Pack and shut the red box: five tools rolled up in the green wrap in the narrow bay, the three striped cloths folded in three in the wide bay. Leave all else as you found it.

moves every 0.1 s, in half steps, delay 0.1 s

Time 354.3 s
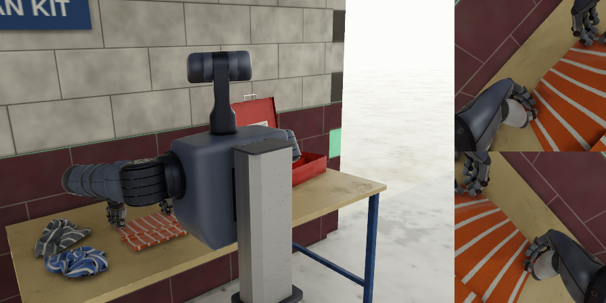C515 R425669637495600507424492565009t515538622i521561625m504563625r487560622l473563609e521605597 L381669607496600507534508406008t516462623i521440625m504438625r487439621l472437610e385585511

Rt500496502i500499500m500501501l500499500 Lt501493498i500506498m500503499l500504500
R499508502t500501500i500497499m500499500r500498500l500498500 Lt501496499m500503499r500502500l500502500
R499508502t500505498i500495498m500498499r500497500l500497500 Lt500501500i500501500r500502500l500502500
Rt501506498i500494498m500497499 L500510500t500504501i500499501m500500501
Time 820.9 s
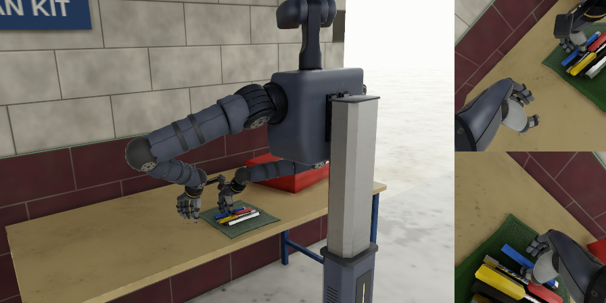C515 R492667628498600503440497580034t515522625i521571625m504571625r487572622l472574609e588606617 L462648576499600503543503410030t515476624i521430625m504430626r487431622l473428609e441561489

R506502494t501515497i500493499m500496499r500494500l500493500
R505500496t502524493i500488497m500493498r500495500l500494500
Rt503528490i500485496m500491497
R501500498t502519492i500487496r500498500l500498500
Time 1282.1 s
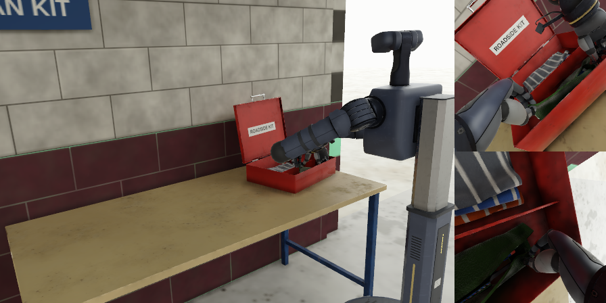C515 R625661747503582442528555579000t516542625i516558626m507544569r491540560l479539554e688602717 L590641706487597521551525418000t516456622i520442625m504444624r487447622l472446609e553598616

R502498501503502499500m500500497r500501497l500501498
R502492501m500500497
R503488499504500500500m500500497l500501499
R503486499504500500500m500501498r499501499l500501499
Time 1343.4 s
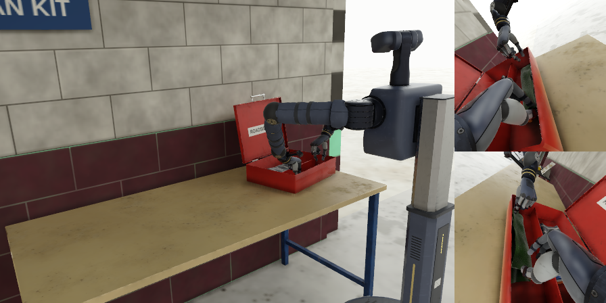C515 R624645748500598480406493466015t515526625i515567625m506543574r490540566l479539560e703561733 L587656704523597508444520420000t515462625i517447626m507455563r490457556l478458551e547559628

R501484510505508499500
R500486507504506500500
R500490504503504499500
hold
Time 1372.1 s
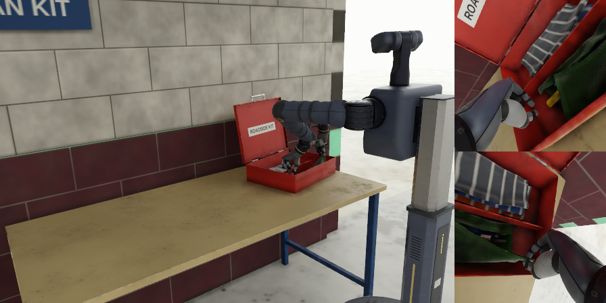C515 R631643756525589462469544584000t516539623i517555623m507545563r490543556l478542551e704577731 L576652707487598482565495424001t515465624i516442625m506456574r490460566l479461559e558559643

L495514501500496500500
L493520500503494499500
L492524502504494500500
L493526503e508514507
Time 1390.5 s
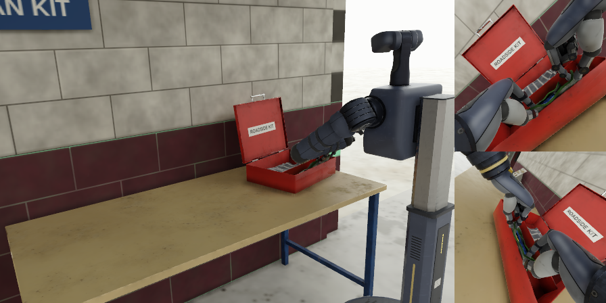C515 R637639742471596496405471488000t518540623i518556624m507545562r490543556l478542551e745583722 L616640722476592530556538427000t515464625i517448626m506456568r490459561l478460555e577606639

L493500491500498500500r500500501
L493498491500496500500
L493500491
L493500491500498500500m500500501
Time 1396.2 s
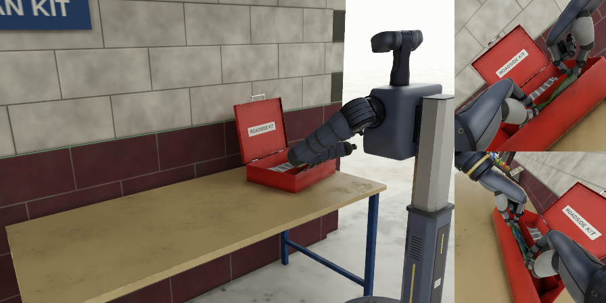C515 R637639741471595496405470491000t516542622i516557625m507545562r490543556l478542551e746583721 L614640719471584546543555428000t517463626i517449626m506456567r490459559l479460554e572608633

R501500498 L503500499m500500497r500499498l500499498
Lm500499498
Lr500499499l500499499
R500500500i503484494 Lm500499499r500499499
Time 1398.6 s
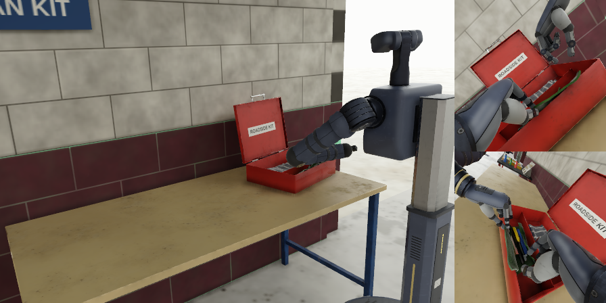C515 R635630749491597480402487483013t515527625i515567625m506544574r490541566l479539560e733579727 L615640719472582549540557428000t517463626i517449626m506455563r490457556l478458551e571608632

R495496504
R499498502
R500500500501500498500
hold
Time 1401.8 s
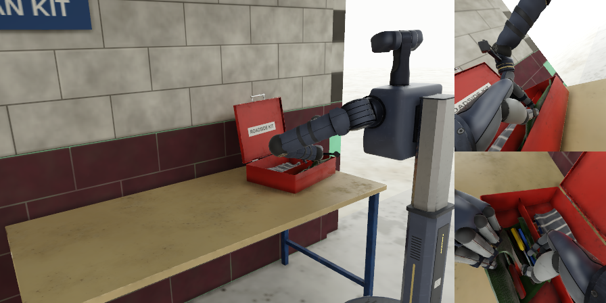C515 R607645740523592470403525501011t515528624i515565625m506543575r490541566l478539559e692580728 L616640722514580558481560422000t517463626i517449626m506455562r490457556l478458551e551592620

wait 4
R502506497498504499500t500503500i500497500
R501510494497508498500t501506499i501495499m500500499r500500499
R503516490498510496500t500502500i500498500
R503518490499512497500t500505499i501494499
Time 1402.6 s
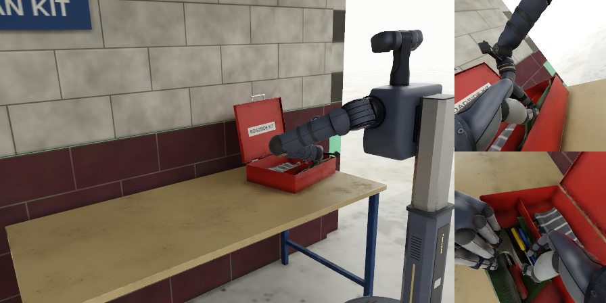C515 R607646739523592468403526503007t515531624i515563625m506543574r490541566l478539559e692580728 L616640722514580558481560422000t517463626i517449626m506455562r490457556l478458551e551592620

R504518489499512497500t500499500i500501500e508500502
R504518489498512496500i500501500m500500501e506500501
R503518490498512496500e504502500
R503520490498514496500
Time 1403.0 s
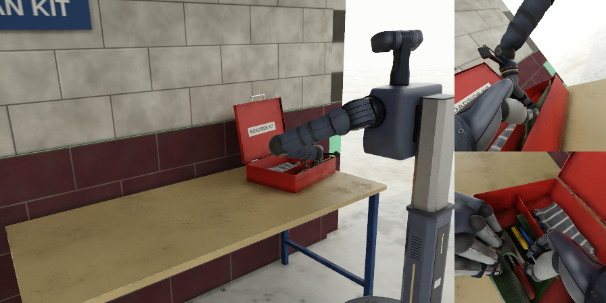C515 R608650736523591465405528511005t515532624i516561625m506543574r490541566l478539559e694581728 L616640722514580558481560422000t517463626i517449626m506455562r490457556l478458551e551592620

R503518490498514496500
R504518489498512496500
R503516488500510496500
R498514487499510497500
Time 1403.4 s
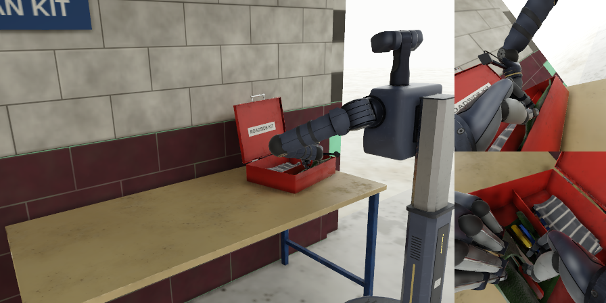C515 R609654734522589461407531520006t515531624i516562625m506543575r490541566l478539559e695582728 L616640722514580558481560422000t517463626i517449626m506455562r490457556l478458551e551592620

R492510486
R489508484
R487506483
R486506485
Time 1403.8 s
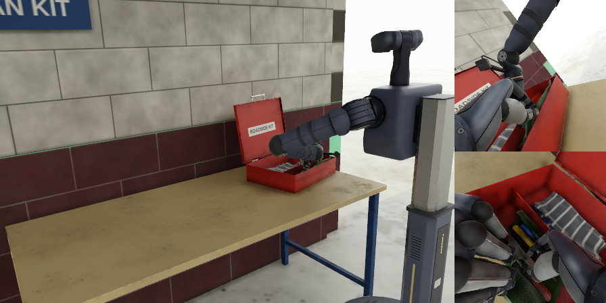C515 R607656731521589460409532524006t515531624i516562625m506543575r490541566l478539559e694583727 L616640722514580558481560422000t517463626i517449626m506455562r490457556l478458551e551592620

R488504486
R489504487
R492504490
R496502495
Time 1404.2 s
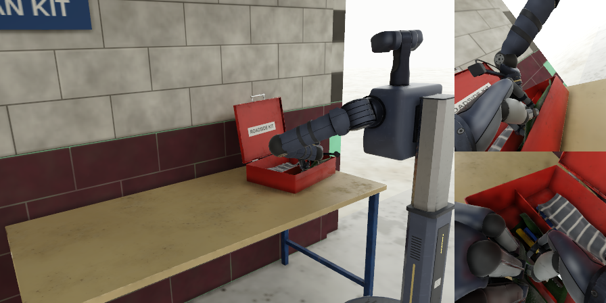C515 R605657728521589460409532524006t515531624i516562625m506543575r490541566l478539559e692584726 L616640722514580558481560422000t517463626i517449626m506455562r490457556l478458551e551592620

R499500497
hold
R500500500
hold
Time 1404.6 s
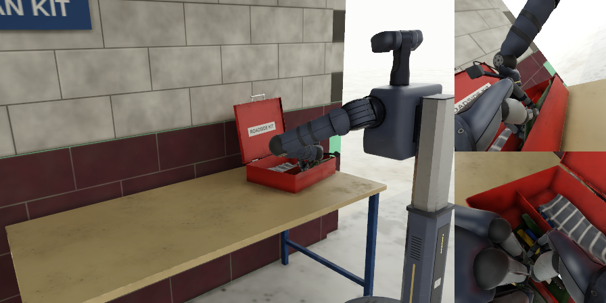C515 R604658727521589460409532524006t515531624i516562625m506543575r490541566l478539559e691584726 L616640722514580558481560422000t517463626i517449626m506455563r490457556l478458551e551592620

Rt500503500i500497500
Rt500504500
Ri500496500
Rt499503500i500496500
Rt499503500i500496500
Rt500503500i501496500
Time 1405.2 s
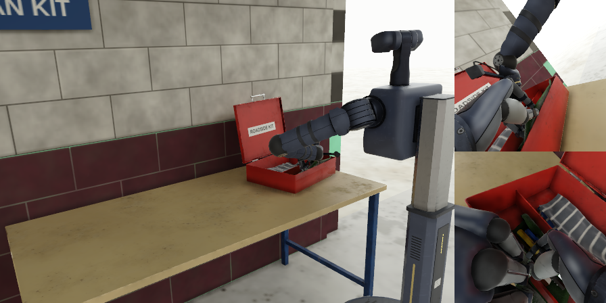C515 R604658727521589460409532524000t515535624i516557625m506543575r490541566l478539559e691584726 L616640722514580558481560422000t517463626i517449626m506455562r490457556l478458551e551592620

Rt500504500i500496500
Rt500504500i500496500
Rt500505500i501495499
Rt500506500i501494499
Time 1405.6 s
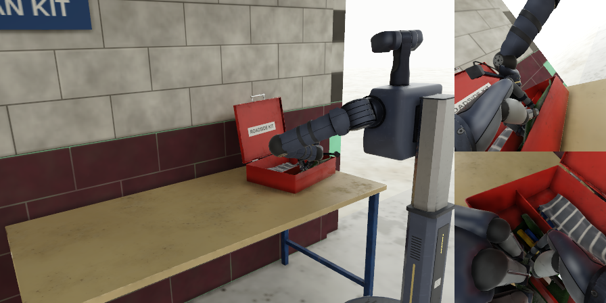C515 R604658727521589460409532524000t515538625i516554626m506543575r490541566l478539559e691584726 L616640722514580558481560422000t517463626i517449626m506455562r490457556l478458551e551592620

Rt500507499i501494498
Rt501506498m500500499
Rt501512496i502488496m500500497r500500498l501500499
Rt502517494i503482494r500500497l501500497
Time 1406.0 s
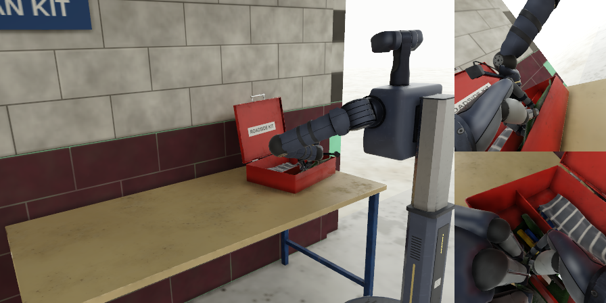C515 R604658727521589460409532524000t515539625i516554626m506543574r490541566l478539559e691584726 L616641722514580558481560422000t517463626i517449626m506455562r490457556l478458551e551592620

Rt502518493i503482493m500500497r500500497
Rm500500497r500500497l501500497
Rm500500497r500500497
Rm500500497r500500497l500500498
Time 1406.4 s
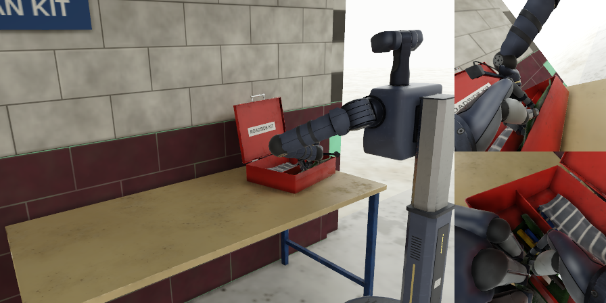C515 R604658727521589460409532524000t515539625i516553626m506543570r490540562l479539556e691584726 L616640722514580558481560422000t517463626i517449626m506455562r490457556l478458551e551592620

Rm500500497r500500497l500500498
Rm500500497l500500498
Rm500500497r500501498l500501498
Rm500500497r500501498
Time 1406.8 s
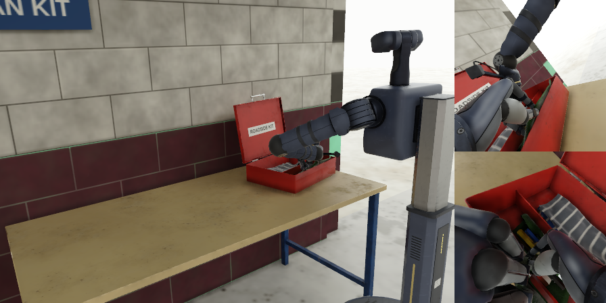C515 R604658727521589460409532524000t515539625i516553626m506544566r490540558l479539553e691584726 L616640722514580558481560422000t517463626i517449626m506455562r490457556l478458551e551592620

Rm500501498l500501499
R498498499500498500500m500501498r499501499l500501499 L500500500500498500500
R492494498498490503500m500501499 L501500498502490504500
R485488494496480507500r500501499l500501499 L505500496504482505500
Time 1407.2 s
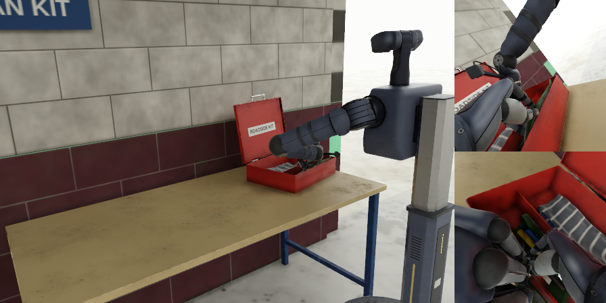C515 R604658727521589460408532523000t515539625i516553626m506545563r490542557l478541551e691584726 L616641722513580559482560422000t517463626i517449626m506455562r490457556l478458551e551592620

R484488493495476509500r500501499 L505500496504480505500
R482488494497476510500r500501499 L505500496504480505500e514516511
R481486493497476510500 L504500498505478508500
R481486493495474509500 L504500498505478508500
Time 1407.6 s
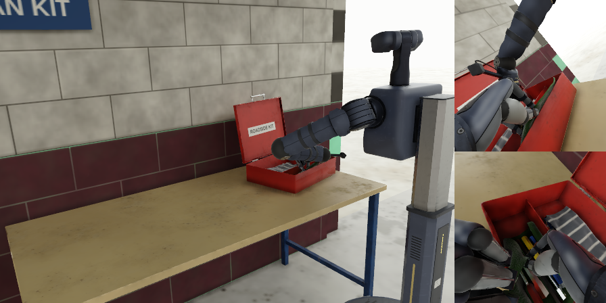C515 R600655726522589461404526505000t515539625i516553626m506545563r490543556l478542551e687586724 L616641721501578562491562422000t517463626i517449626m506455562r490457556l478458551e554595621

R484488493495474509500 L505500496504480505500
R484488493495476509500 L505500496504480505500
R487488490495478509500 L505500496503480507500
R492486486493480508500 L503500499503480507500e523516516
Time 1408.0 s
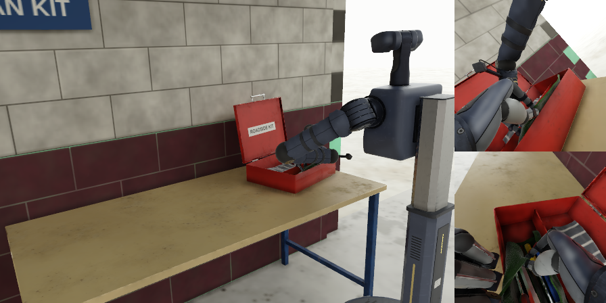C515 R596652724524589462403520486000t515539625i516553626m506545563r490543556l478542551e681587722 L616641721487576564501564423000t517463626i517449626m506455562r490457556l478458551e559601623

R497486486493480508500 L504500500503482507500
R495486485493480508500 L504500500503482507500
R495488485492480509500 L504500498501482505500
R495488485492478509500 L504500498501482505500
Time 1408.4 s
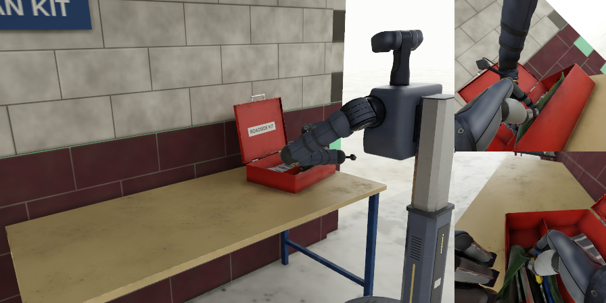C515 R595649721524589461405512470000t515539625i516553626m506545563r490543556l478542551e676587719 L617641720475574562508566425000t517463626i517449626m506455562r490457556l478458551e564605626

R495488485493480508500 L503500499501482505500
R495486485493480508500 L503502499501482505500
R495486485492480509500 L503500499503484507500
R495486485493480508500 L503500499503484507500e526512518
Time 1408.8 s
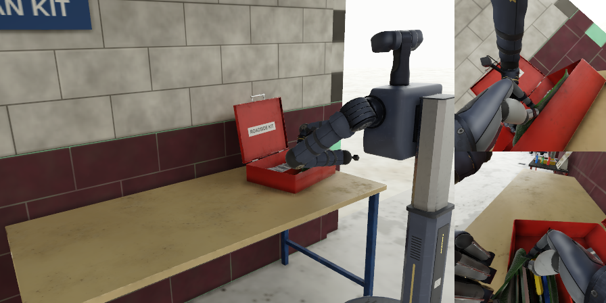C515 R594646718524588460411504455000t515539625i516553626m506545563r490543556l478542551e672587717 L617641720464572559516567428000t517463626i517449626m506455562r490457556l478458551e570609629

R499488483497478505500 L503500499502484504500
R502488480501476503500 L503500499501486503500
R505488480503476502500 L503500499501488503500
R505488480505478503500e492486502 L503500499501488503500
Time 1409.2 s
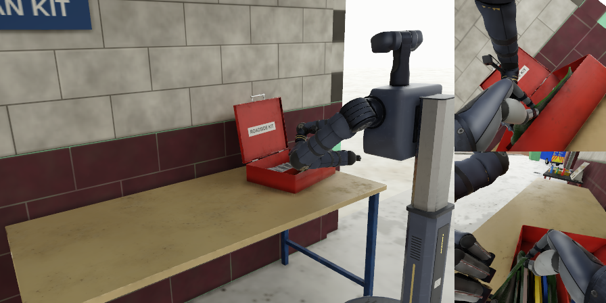C515 R594644715527589463419500441000t515539625i516553626m506545563r490543556l478542551e667586714 L617641720455570556521569431000t517463626i517449626m506455562r490457556l478458551e575611632

R505488480505478503500 L501502498501488503500
R505486480502478504500 L500500500501488503500
R505488480502476504500 L502500501502488504500
R505488480503476502500 L502500501502488504500
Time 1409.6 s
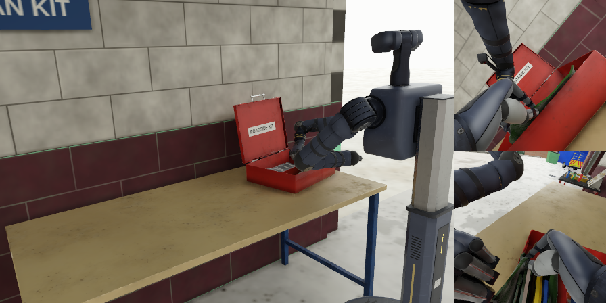C515 R595641711530591470430500428000t515539625i516553626m506545563r490543556l478542551e666584714 L616641720449569552526570433000t517463626i517449626m506455562r490457556l478458551e579613633

R507492481504482500500 L501502498501490503500
R507496484504486500500 L500500500500494500500
R509500485506486501500 L500500500500496500500
R509500485506486501500 L500500500500496500500
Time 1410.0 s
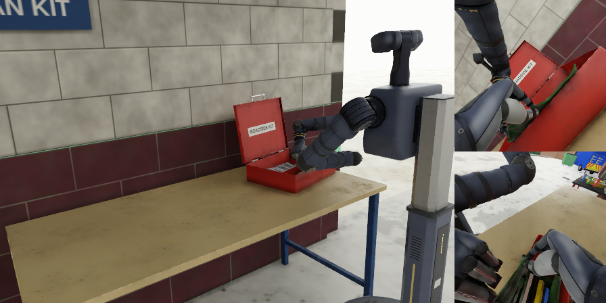C515 R597640707533592478441502419000t515539625i516553626m506545563r490543556l478542551e665583714 L616641720445568549529571435000t517463626i517449626m506455562r490457556l478458551e583614635

R509500485504488500500 L500500500500496500500
R508500486504488500500 L500498500500496500500
R505500491503492499500
R502498497
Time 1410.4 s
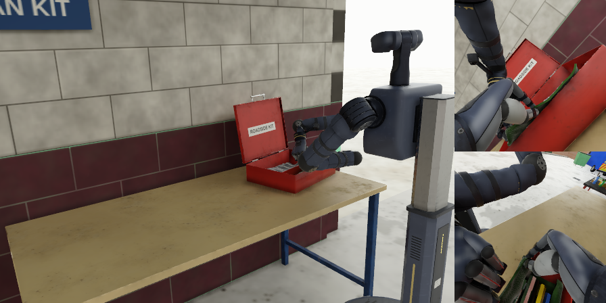C515 R599640704534593485449505414000t515539625i516553626m506545563r490543556l478542551e666583715 L616641719444568547531571436000t517463626i517449626m506455562r490457556l478458551e584615635

hold
hold
hold
R503500495t503526489i505475489r500500501l500500501
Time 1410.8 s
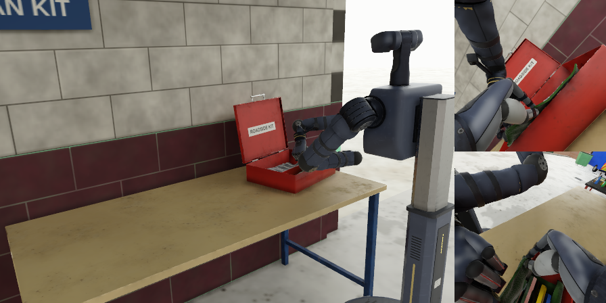C515 R599640704535593485449505414000t515539625i516553626m506545563r490543556l478542551e666583715 L616641719444568547531570436000t517463626i517449626m506455562r490457556l478458551e584615635

R506500490t504533484i507468483
R507500488t504534484i507468483
R505500487r500500499
R503500490t502524489i504478489m500499503r500500501l501499501
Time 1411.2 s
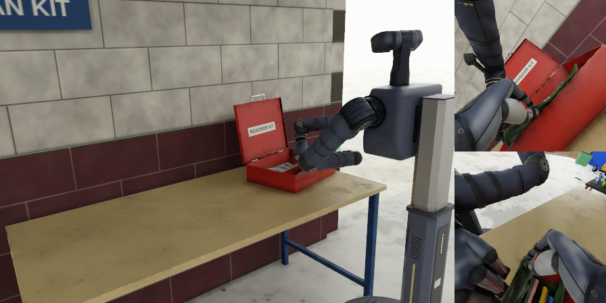C515 R600640703535593485449505414000t515539625i516552626m506545563r490543557l478542552e668584716 L616641719444568547531570436000t517463626i517449626m506455562r490457556l478458551e584615635

Rt501505496i501497497m500499506r500499504l501498505
Rt500491499i499511499m500498508r500498508l501498507
Rt500489500i498513500m500499508
Rt500488500i498514500m500499504r500499505l500500504
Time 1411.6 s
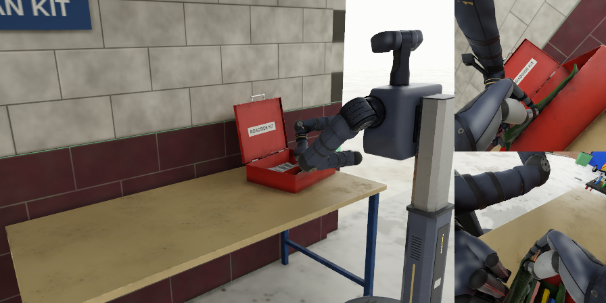C515 R600640702535593485449505414000t515535624i516558625m506543570r490541563l479539557e669584716 L616641719444568547531571436000t517463626i517449626m506455562r490457556l478458551e584615635

Rt500495500i499506500m500500502r500500502
Rt500499500i500501500m500501501l500500501
Rt500503500i500501500
Rt501507499i501496499m500501500l501500499
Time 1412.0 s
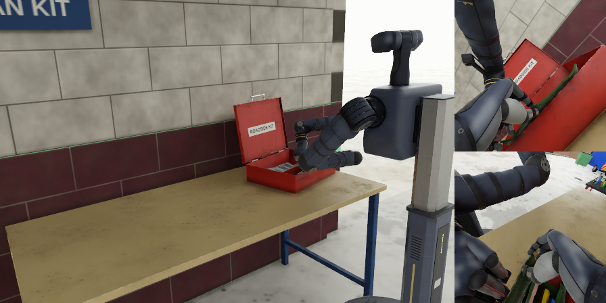C515 R600640702535593485449505414012t515527624i515567625m506543574r490540566l478539560e668584716 L616641719444568547531571436000t517463626i517449626m506455562r490457556l478458551e585615635

R500498500t501511498i501491498m500500497r500500497l501500497
R499484497500502504500t501514496i501487497
R496468495499506509500t499494501i499504501m500500502r500500501l500500501
R488458500497512512500i499508502m500500502e524484522
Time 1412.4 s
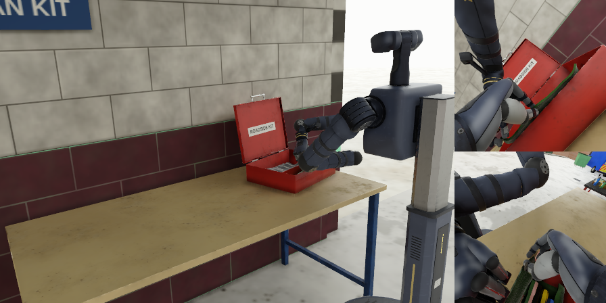C515 R600638701532593484448504415000t516540621i516557623m507543571r490540563l479539557e669584717 L616641719444568547531571436000t517463626i517449626m506455562r490457556l478458551e585615635

R481458512496518514500m500500502
R474466529495522516500
R470478543497524517500 L500500500
R475490550497526517500
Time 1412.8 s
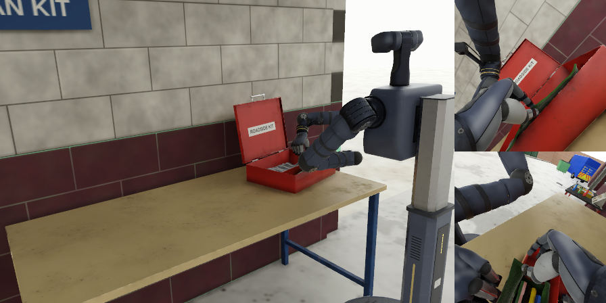C515 R595630705519596478437495423011t515528624i515566625m507543574r490540566l479539560e674581721 L616641719444568547531571436000t517463626i517449626m506455562r490457556l478458551e584615635

R484496551497528517500
R494504550496528519500
R500508551497526517500
R503512546498524515500
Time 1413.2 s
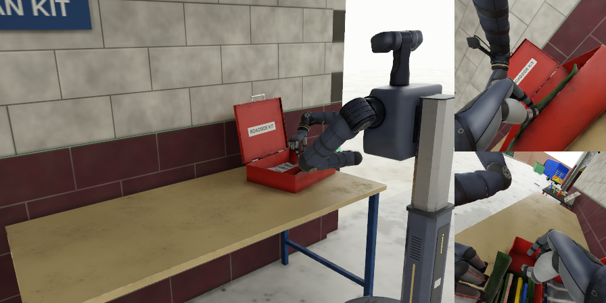C515 R591630716502596474423485438012t515528624i515566625m507543574r490540566l479539560e680584723 L616641719444568547531571436000t517463626i517449626m506455562r490457556l478458551e585615635

R503510539499522513500
R501510529498516511500
R500506519498510508500
R499502509500506504500
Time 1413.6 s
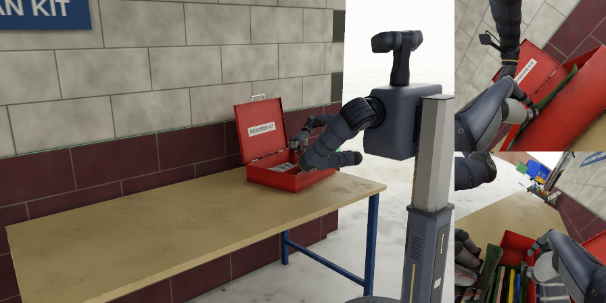C515 R591632724490596473417477449012t515528624i515566625m507543574r490540566l479539560e687588724 L616641719444568547531571436000t517463626i517449626m506455562r490457556l478458551e585615635

R501500503
hold
hold
hold
R503504511501506503500e511496504 L500500500501504498500
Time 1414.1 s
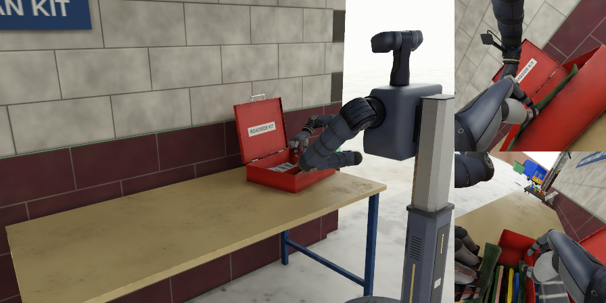C515 R591632725488596473417476451012t515528624i515566625m507543574r490540566l479539560e688588724 L616641719444568547531571436000t517463626i517449626m506455562r490457556l478458551e585615635

R506510522500514507500 L498500499501510494500
R511516532498520511500 L498500496502516492500e466488487
R514522539499524513500 L499498497502520492500
R516524540502526513500 L498500499503522490500
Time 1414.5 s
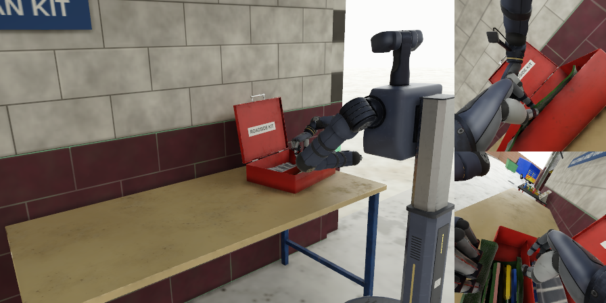C515 R592634729481595475414472458012t515528624i515566625m507543574r490540566l479539560e693590724 L616641719449569552529570435000t517463626i517449626m506455562r490457556l478458551e581614634

R519526535502526513500 L498500499503522490500
R521528531503528511500 L498500496503522490500
R525530529503528511500 L498500496503522490500
R526530527503528511500 L497500498503522490500
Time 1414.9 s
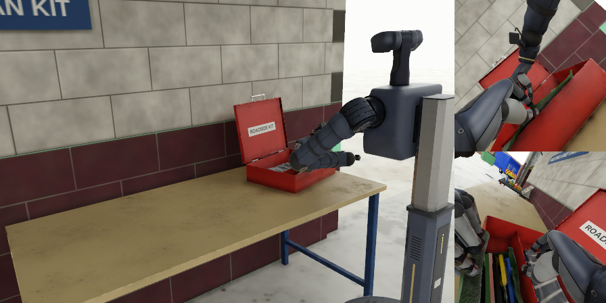C515 R595640737468593481410464476012t515528624i515566625m507543574r490540566l479539560e703595724 L616641719463571560523570432000t517463626i517449626m506455562r490457556l478458551e573611629

R525532524504528509500 L498500499503520490500
R523530523504524509500 L498500499503518490500e471482485
R521526519502522508500 L497500501502516492500
R514518515501516505500 L498500499503514495500
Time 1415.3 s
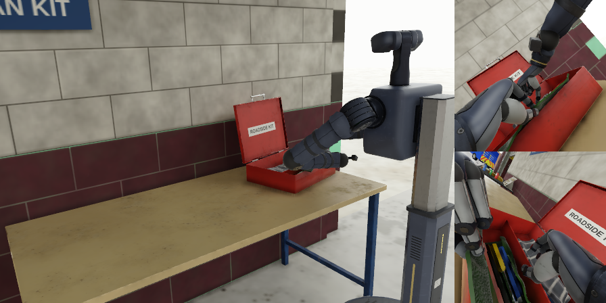C515 R601647743458590491410458493012t515528624i515566625m507543574r490540566l479539560e713601721 L617641719478571567518570431000t517463626i517449626m506455562r490457556l478458551e566608625

R508512510502510504500 L498500499502510497500
R504508505502506501500
hold
hold
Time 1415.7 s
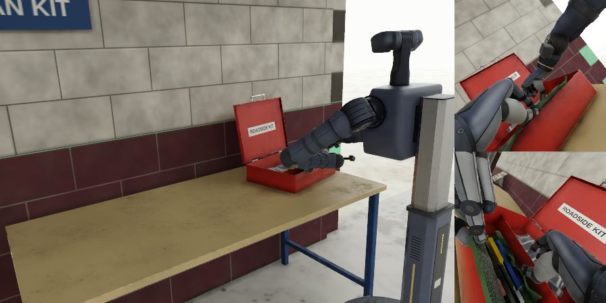C515 R603650746455589496411455501012t515528624i515566625m507543574r490540566l479539560e717603720 L616641719485571569515570431000t517463626i517449626m506455562r490457556l478458551e563606623

hold
hold
R507512504502498504500
R512524507505498508500
R514532508505496508500
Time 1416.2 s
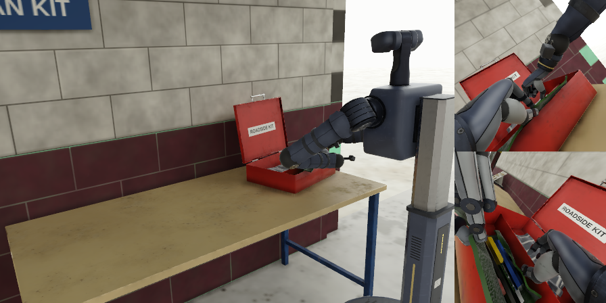C515 R603651746454589496411454500012t515528624i515566625m507543574r490540566l479539560e717604719 L616641719485571569515570431000t517463626i517449626m506455562r490457556l478458551e563606623

R513530510505496508500
R505530508
R498530503t500504500i500497500
R491520499e486506496
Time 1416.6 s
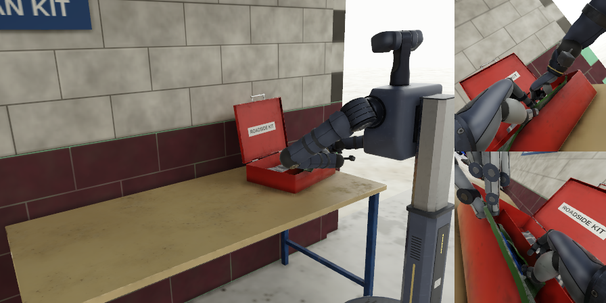C515 R605657748450587498413450497012t515528624i515566625m507543574r490540566l479539560e716610714 L616641719485571569515570431000t517463626i517449626m506455562r490457556l478458551e563606623

R486510496t502513497i502488497m500500498r500500498l500500498e486500501
R483502497t500502500i500498500m499500500r500500501l500499500e486500501
R482500494t501509497i501492497m500500499r500500499l500500499e487500499
R484500493t500506498i500494498m500500497r500500497l501500497e488500500
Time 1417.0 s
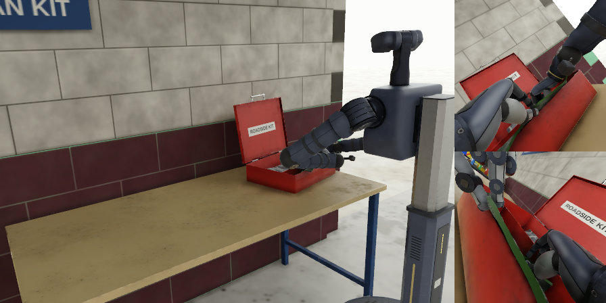C515 R603660748450587498413450497000t516537623i517558624m506543573r490540565l479539559e713611713 L616641719485571569515570431000t517463626i517449626m506455562r490457556l478458551e563606623

R485500491t500505499i500496499r500500497e491500499
R485500491t500501500m500500497r500500497e491500499
R485500491502500501500i500499500m500500497r500500497l500500498e491500499
R485500491t500499500i500500501m500500497l500500498
